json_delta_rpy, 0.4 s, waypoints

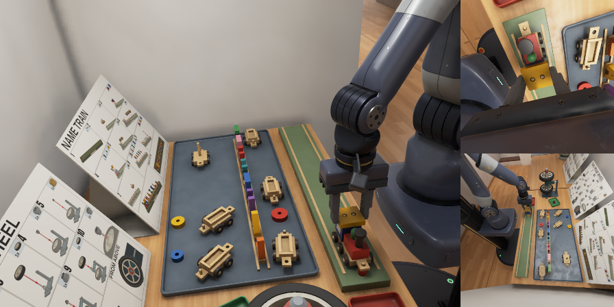R 299 114 96, 1 0 -100, 100 2 1, 47. Base. Camera 518 661 601, -1 -85 -52, -99 7 -10

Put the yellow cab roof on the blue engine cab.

{"arm": {"position": {"x": 0.1, "y": 0.0, "z": 0.2}, "grip": 0.57}, "base": {"forward": -0.5, "left": 0.1, "turn_left": 0.0}}
